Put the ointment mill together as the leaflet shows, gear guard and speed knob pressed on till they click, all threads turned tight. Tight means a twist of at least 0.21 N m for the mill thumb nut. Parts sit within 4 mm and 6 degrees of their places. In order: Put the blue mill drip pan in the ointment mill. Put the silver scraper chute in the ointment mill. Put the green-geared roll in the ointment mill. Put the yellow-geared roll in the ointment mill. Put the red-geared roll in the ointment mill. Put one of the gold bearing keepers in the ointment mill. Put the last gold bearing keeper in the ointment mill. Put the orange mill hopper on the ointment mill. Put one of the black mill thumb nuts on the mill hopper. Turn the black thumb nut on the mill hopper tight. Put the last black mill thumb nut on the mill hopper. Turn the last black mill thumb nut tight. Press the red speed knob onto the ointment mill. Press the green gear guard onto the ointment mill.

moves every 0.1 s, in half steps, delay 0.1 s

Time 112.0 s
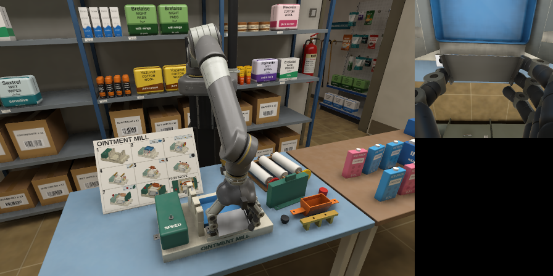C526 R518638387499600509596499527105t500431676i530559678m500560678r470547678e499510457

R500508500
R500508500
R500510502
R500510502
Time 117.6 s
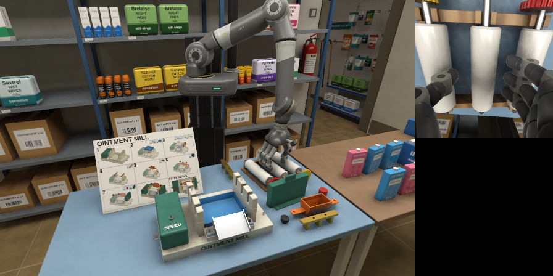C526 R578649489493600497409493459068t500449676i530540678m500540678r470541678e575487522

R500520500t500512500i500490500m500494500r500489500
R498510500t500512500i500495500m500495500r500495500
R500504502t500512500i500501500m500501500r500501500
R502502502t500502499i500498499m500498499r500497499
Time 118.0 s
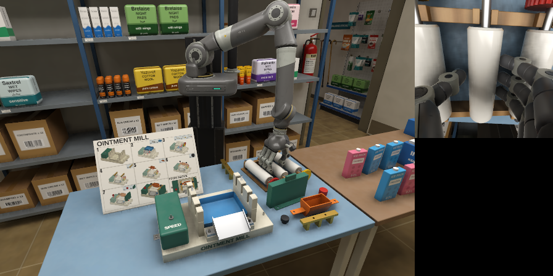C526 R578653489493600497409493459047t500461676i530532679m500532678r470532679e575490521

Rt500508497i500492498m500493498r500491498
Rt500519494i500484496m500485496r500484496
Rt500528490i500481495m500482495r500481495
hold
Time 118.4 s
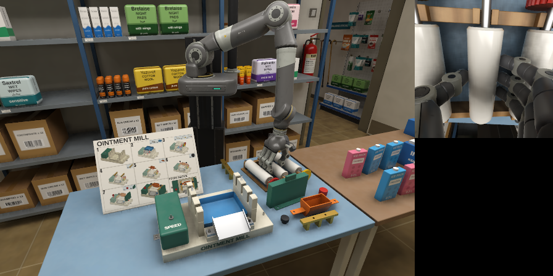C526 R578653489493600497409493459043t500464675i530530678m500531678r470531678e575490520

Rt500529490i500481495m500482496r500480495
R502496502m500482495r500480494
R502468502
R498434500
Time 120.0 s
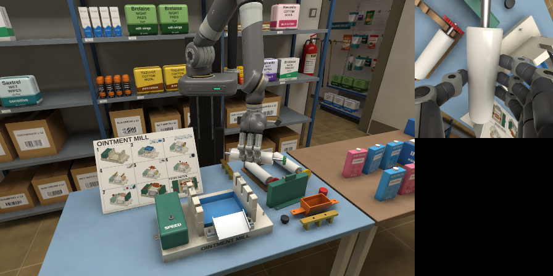C526 R540612444502599484465486407042t500464675i530530678m500530678r470530678e527455498

R432476396490458504500
R432482394490458504500
R436494394490456504500
R436510398490456504500
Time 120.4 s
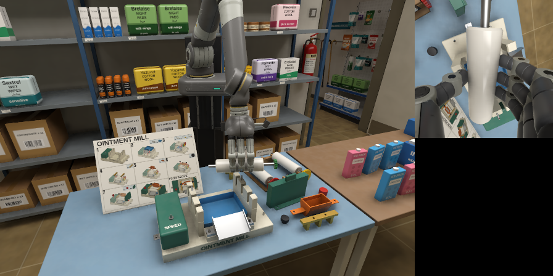C526 R525608421505598479498479402042t500464675i530530678m500530678r470530678e509458486

R448532416490462504500
R464550440490468504500
R484552470492480502500
R496542492
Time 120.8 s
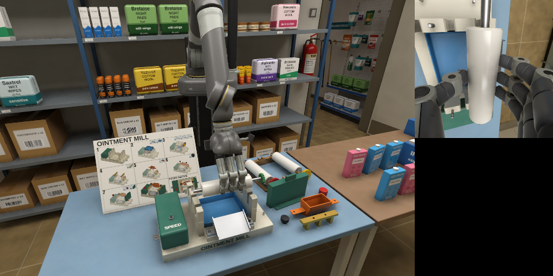C526 R514617404508596475526473407042t500464675i530530678m500530678r470530678e497469474

R502520502498500500500
R502502504498500500500
hold
hold
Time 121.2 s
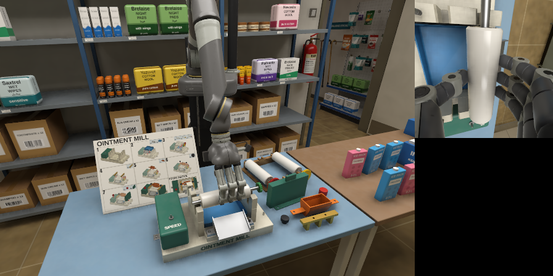C526 R514622403509596474528472408042t500464675i530529678m500530678r470530678e497472473

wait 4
R500494502
hold
hold
hold
R498498500
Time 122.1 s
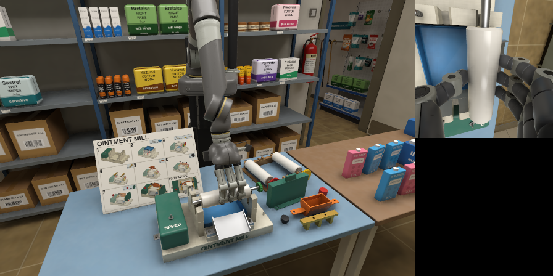C526 R514622403509596473528472408042t500464675i530529678m500530678r470530678e497472473

R496502500
R498504500
R500504500
R500504502
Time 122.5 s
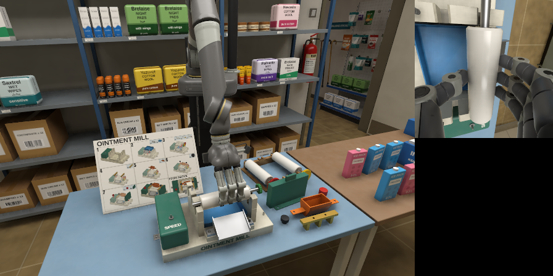C526 R514624403509596474528472408042t500464675i530529678m500530678r470530678e497473472

R498504502
R498504502
R500504502
R500504502
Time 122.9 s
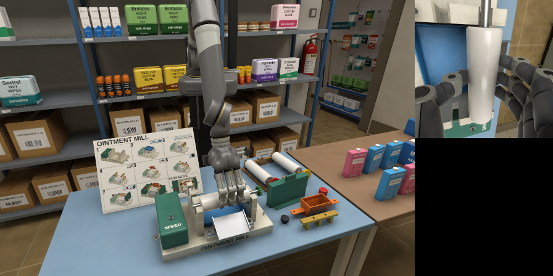C526 R514627403509596474527472408042t500464675i530529678m500530678r470530678e497475471

R500504502
R500504500
R500504500
R498504502
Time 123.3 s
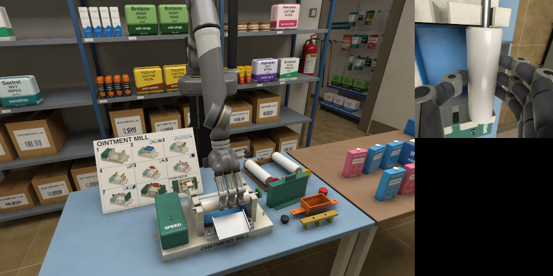C526 R514629403509596473527472408042t500464675i530529678m500530678r470530678e497477469

R498504502
R500504502
R500504502
R500504502
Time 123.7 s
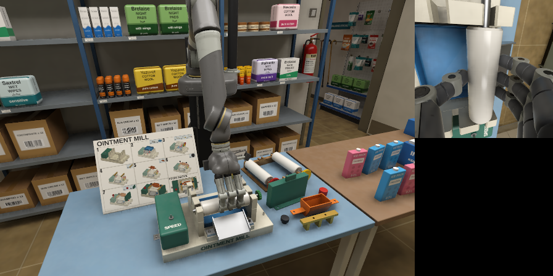C526 R514631403509596474528472408042t500464675i530529678m500530678r470530678e497478468

R498504502
R498504502
R500504502
R500506502
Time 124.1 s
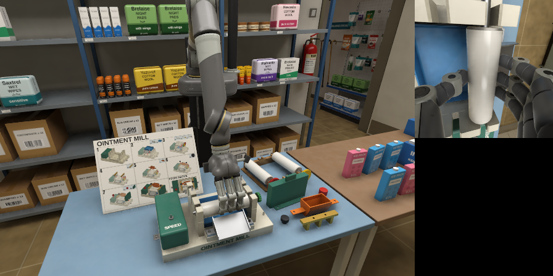C526 R514633403509596473528472408042t500464675i530529678m500530678r470530678e497480468

R500506502
R500504500
R500502500
hold
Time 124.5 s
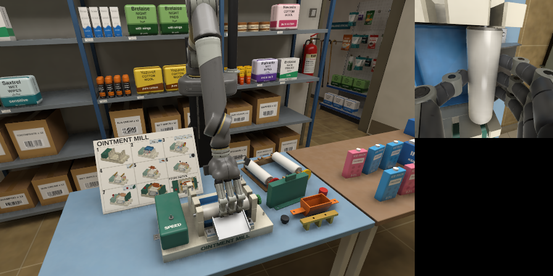C526 R514636403509596473528472408042t500464675i530529678m500530678r470530678e498482467

R498498502
Rt500529491i500481494
hold
R500504502t500523493i500484495m500486496r500484495
Rt500509498i500494499m500495499r500494499
Rt500499500i500501500m500501500r500501500
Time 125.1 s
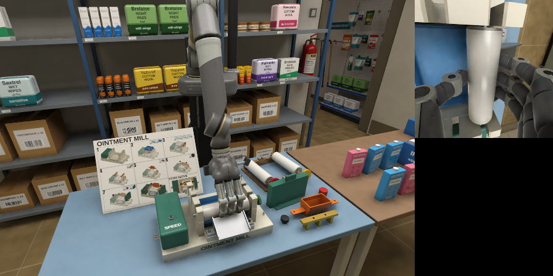C526 R514636403509596473528472408043t500463675i530530678m500530678r470530678e498482466

Rt500498500i500502500m500502500r500502500
Rt500497500i500503500m500503500r500503500
R500498502t500496500i500504500m500504500r500504500
R498490504t500489500i500515499m500514499r500514499
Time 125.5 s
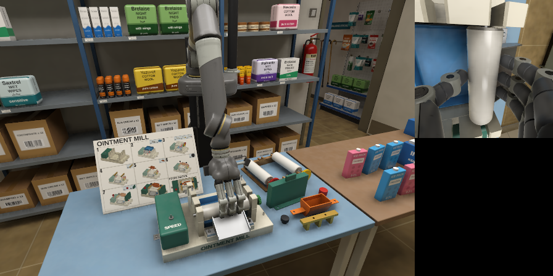C526 R514636403509596473528472408049t500460675i530533679m500533678r470533679e498482467

R496466510t500481501i500521500m500520500r500521500
R494438518t500476501i500525500m500525500r500525500
R498420528502504500500t500483500
R504416538504512498500t500492499i500509499
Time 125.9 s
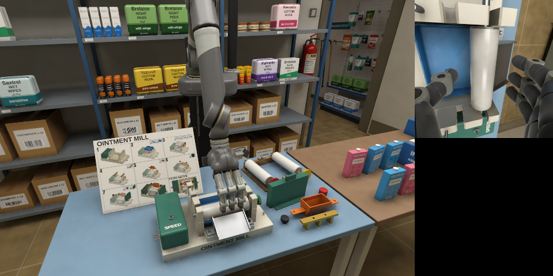C526 R513624407509596473526472408096t500439676i530559679m500558678r470559679e497471473

R528430558508526496500
R554450578512538496500t500499500m500501500
R574472590512546496500
R582488594512548496500
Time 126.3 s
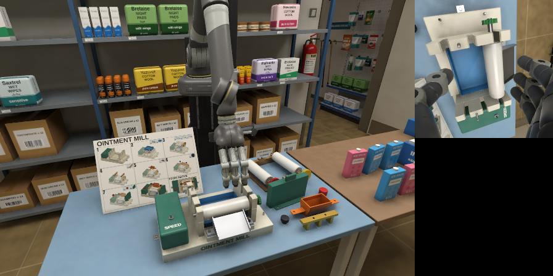C526 R524612423506597477500477403102t500436676i530562678m500562678r470562678e510459486

R582504592512548496500
R582514588510546498500
R584520586510546498500
R584524584510546498500
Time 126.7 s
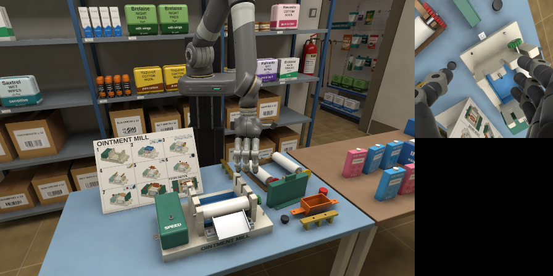C526 R542614443502599484464485408102t500436676i530562678m500562678r470562678e531458497

R582528584508546500500
R584528584508546500500
R588528586508546500500
R588530584506546500500
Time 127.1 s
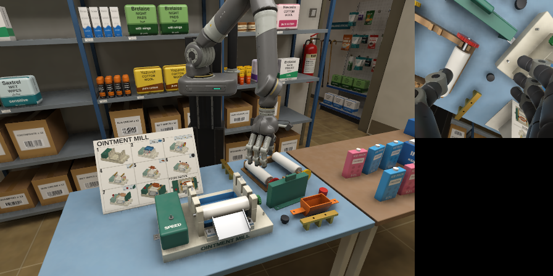C526 R561621461498599490433491426102t500436676i530562678m500562678r470562678e552463511

R586530584506546502500
R586530584506546502500
R586532584504540502500
R584532584504530502500
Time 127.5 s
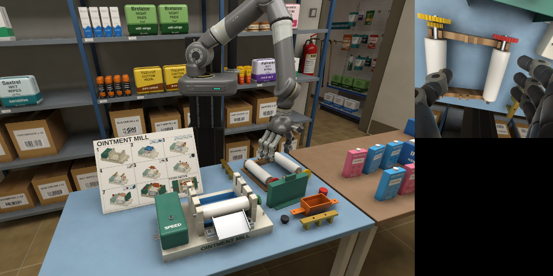C526 R581628480494600496412492453102t500436676i530562678m500562678r470562678e569473530

R578532578502516500500
R568532568
R552528554
R538524540
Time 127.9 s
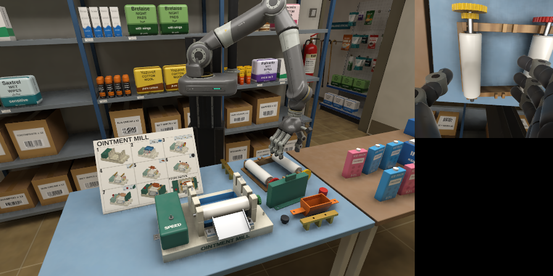C526 R596635495493600497409492460102t500436676i530562678m500562678r470562678e577482543

R522516522
R508506508
hold
hold
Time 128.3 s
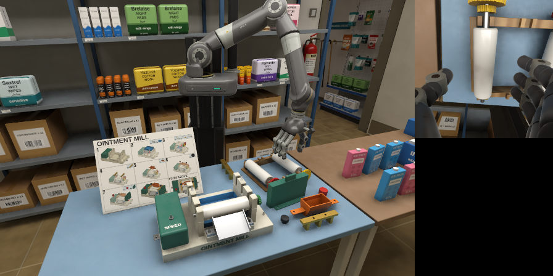C526 R599637498493600497409493459102t500436676i530562678m500562678r470562678e578484545

hold
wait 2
R498498498
hold
hold
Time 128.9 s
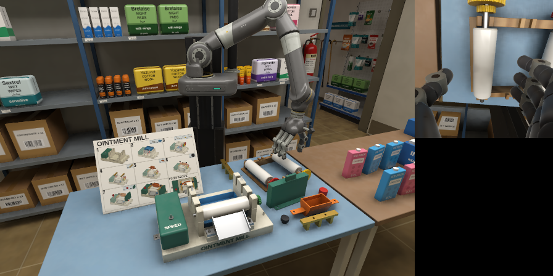C526 R599637498493600497409493459102t500436676i530562678m500562678r470562678e578483545

R498516500t500503500i500498500m500499500r500499500
R496534502t500511500i500490500m500490500r500491500
R496548502t500512500i500488500m500488500r500489500
R498554500i500488500m500488500r500489500
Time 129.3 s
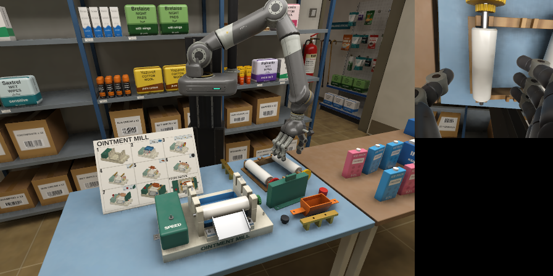C526 R598642498493600497409493459091t500442676i530556678m500556678r470557678e580488543

R496550498t500506500i500488500m500488500r500488500
R496540500t500504500i500488500m500488500r500488500
R498524500t500508500i500488500m500488500r500488500
R498512500t500511500i500488500m500488500r500488500
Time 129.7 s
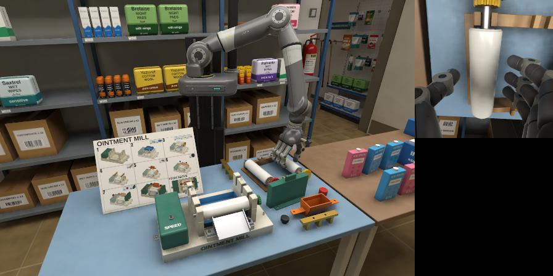C526 R598652498493600497409492459069t500449676i530541678m500542678r470543678e582495540

Rt500512500i500488500m500488500r500487500
R498502500t500512500i500495500m500495500r500494500
Rt500512500i500501500m500499500r500499500
Rt500502499i500498499m500498499r500498499
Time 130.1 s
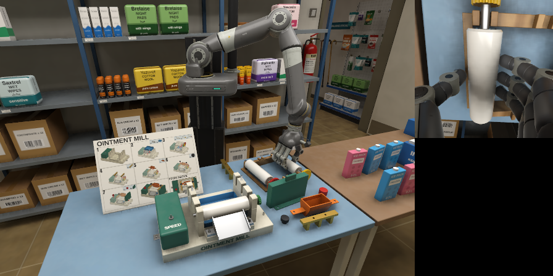C526 R597653498493600497409493459046t500462676i530531678m500532678r470532679e582495539

Rt500511497i500491498m500491498r500490498
Rt500522492i500484496m500484495r500483495
Rt500528490i500483496m500482495r500482495
hold
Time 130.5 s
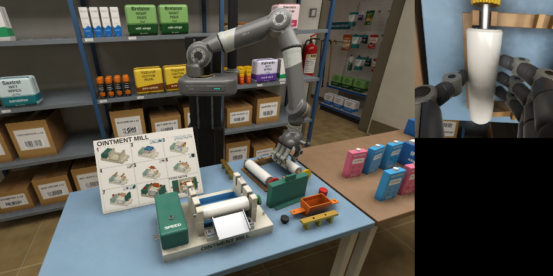C526 R597653498493600497409493459042t500464675i530530678m500530678r470530678e582495539

Rt500530489i500482495m500481495r500481495
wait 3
R502464502500498498500
R500428500498494498500
R492394490492482498500
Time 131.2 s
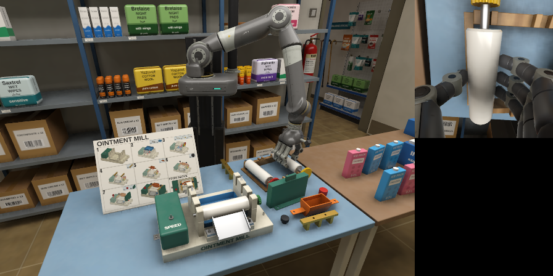C526 R598646498494600496410493457042t500464675i530529678m500529678r470530678e580489541

R476376484486470496500
R458382464482464496500
R438404444482462498500
R422432428482464500500
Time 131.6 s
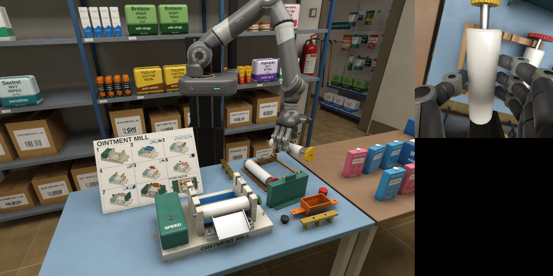C526 R589622490500599483424489436042t500464675i530529678m500529678r470529678e567467543

R414454418482464502500
R410470418482466502500
R410476418480466502500
R408480418480466504500
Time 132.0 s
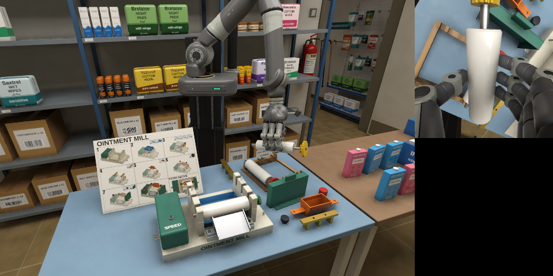C526 R569615472505595470444477420042t500464675i530529678m500529678r470529678e554457526

R408480418478466506500
R408480416478466506500e446492430
R408480416478468506500e448498436
R406480416478468508500e446502440
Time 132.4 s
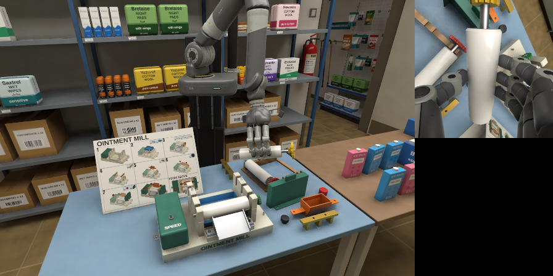C526 R549612452511589456468461414042t500464675i530529678m500529678r470529678e541455510

R406480418476468510500e448506442
R406482416476470512500e454512444
R406486416476470512500e458520442
R408494416476472512500e462532438
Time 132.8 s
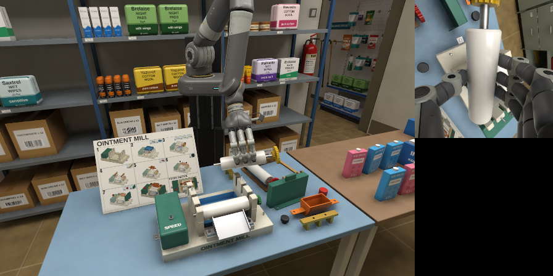C526 R528609433516581444494444417042t500463675i530528678m500528678r470529678e530458496

R410506420476472514500
R426530434476476514500
R446550452478480512500
R472554476484486508500
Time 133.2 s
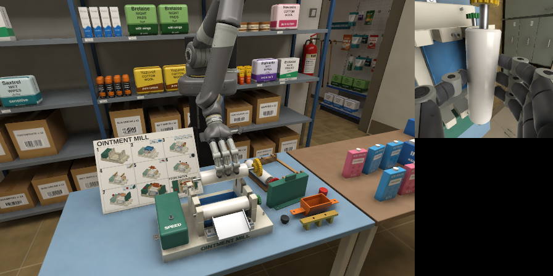C526 R512616419520573435516432429042t500463675i530528678m500528678r470528678e526472480

R488544492490494506500
R498524502
R502504502498500500500
hold
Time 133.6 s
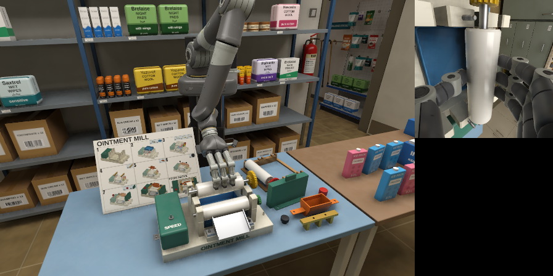C526 R511623417520570432520429432042t500463675i530528678m500528678r470528678e527480475

hold
hold
R500498500
R498502498500498498500
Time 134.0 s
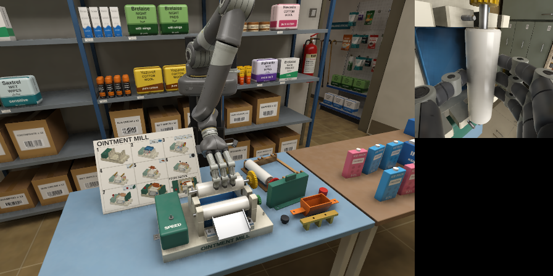C526 R511623417520570432520429432042t500463675i530528678m500528678r470528678e527481475

R498504500
R498506502
R500506504e508512498
R500506502e508512498
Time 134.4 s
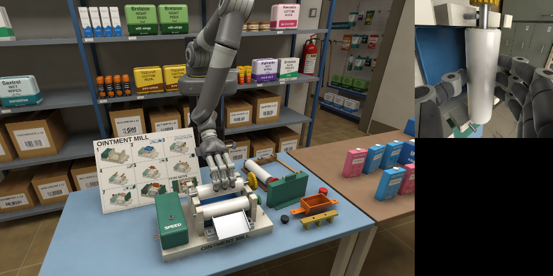C526 R510625417521570432520429433042t500463675i530528678m500528678r470528678e527483473

R500504500e502506498
R498504502
R498506504
R500506502
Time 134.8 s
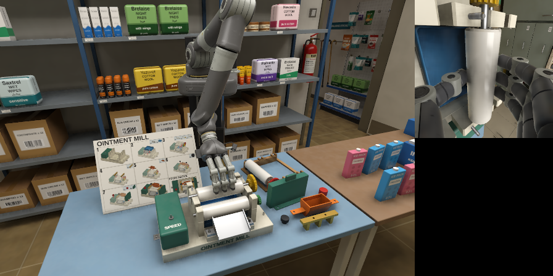C526 R510627417521570432520429432042t500463675i530528678m500528678r470528678e527485472

R500506502
R500506502
R500506502
R500506502
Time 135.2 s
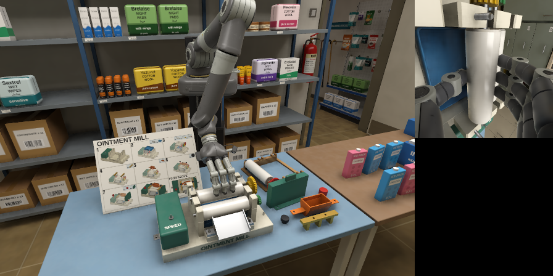C526 R511630417521570432520429433042t500463675i530528678m500528678r470528678e527488471

R498506502
R498504502
R498504502
R500506502
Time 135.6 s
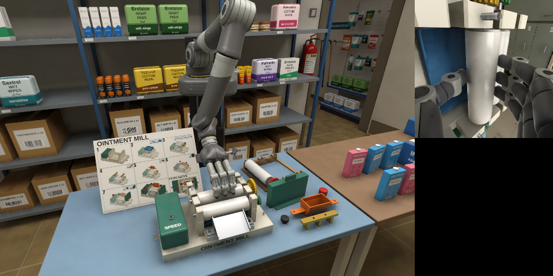C526 R511632417521570432520429433042t500463675i530528678m500528678r470528678e527490470

R500506502
R498506502
R498506504
R500504504
